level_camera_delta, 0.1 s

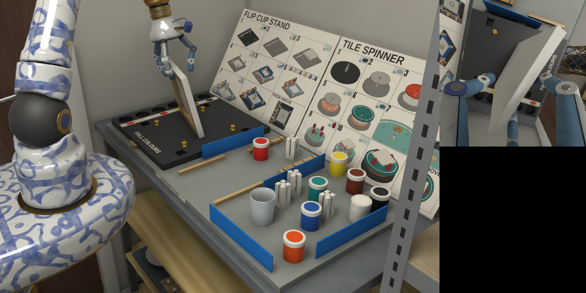R -136 442 1223, 19 97 -14, -92 13 -37, 68, tips 0 -42 146, 36 21 146, -36 21 146. Base. Camera 644, -1 49 87, 100 3 0

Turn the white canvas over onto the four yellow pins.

R499494500500500500501t500500500i500500500m500500501 B500500500
